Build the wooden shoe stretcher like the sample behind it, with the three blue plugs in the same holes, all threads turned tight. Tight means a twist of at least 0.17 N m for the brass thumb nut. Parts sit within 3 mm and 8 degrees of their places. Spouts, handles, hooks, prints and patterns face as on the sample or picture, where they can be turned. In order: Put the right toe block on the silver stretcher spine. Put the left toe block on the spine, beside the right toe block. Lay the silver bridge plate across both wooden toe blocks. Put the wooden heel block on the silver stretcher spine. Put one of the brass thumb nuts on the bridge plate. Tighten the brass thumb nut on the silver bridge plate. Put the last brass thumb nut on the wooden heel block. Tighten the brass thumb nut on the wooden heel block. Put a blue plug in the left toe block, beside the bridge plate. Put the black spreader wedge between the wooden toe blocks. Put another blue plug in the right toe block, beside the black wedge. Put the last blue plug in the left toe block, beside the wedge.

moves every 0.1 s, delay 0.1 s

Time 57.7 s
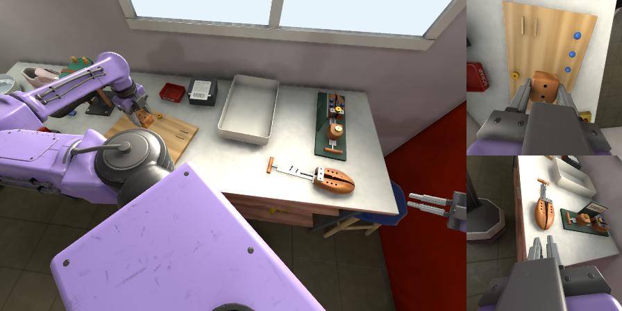C561 R630643292432556547514447584014e614581210 L415644368500600500454500411052e390568291 E548561

R491500517500497500500 L491499495500498500500
R492500515500497500500 L489499494
R493500513 L488500494500498500500
R495500509500498500500 L490500495500498500500
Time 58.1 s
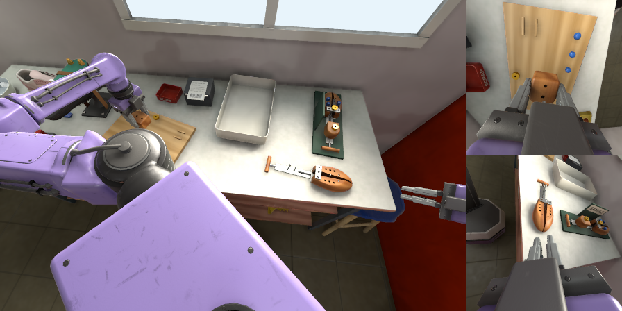C561 R627643298430556544511447584014e611582216 L413644367500600500455500411052e390568290 E548561

R497500506 L494500496
hold
hold
hold
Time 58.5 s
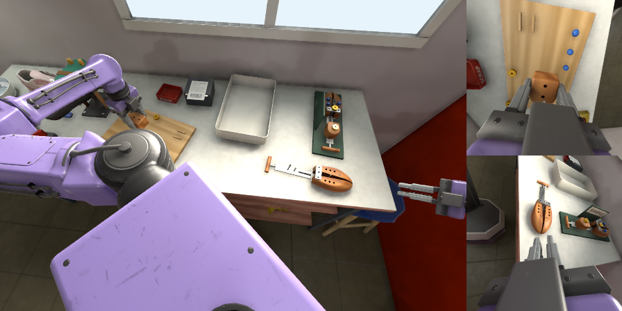C561 R626643300430556543510447584014e610583219 L411644366500600500457500410052e390568288 E548561

L512495496
L525491492500499500500
L544490486500498500500
L557492481
L567494478500498500500e501491510
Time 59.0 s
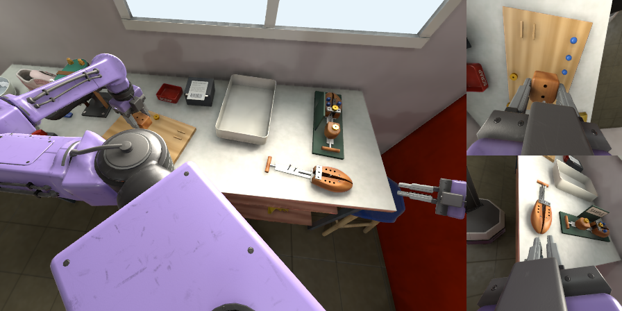C561 R626643300430557543510447584014e610583219 L417642364500600500457500409052e390566287 E548561

L571496477500498500500
L572498477499498499500
L571499477499498499500
L572500476499498499500
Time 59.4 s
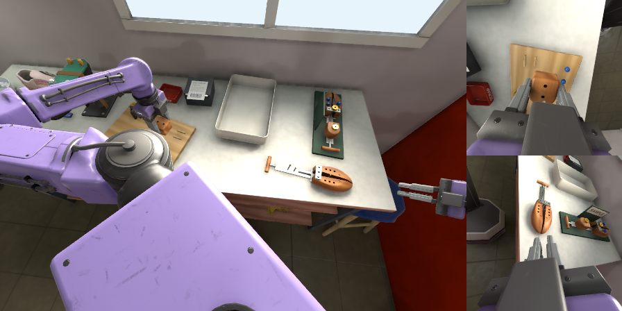C561 R626643300430556543510447584014e610583220 L438640357499600500460500409052e391563292 E548561

L572501476500498499500
L572501476500498500500
L572502476500498500500
L572502476500498499500
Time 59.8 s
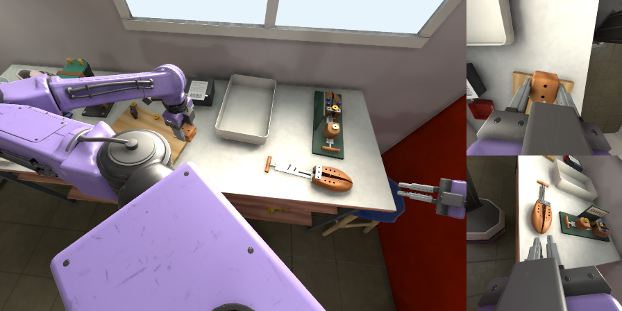C561 R626643300430557543510447584014e610583219 L461641350499600500462500408052e394562306 E548561

L571503476500498499500
L572503477500497499500
L572503476
L572504476500497499500
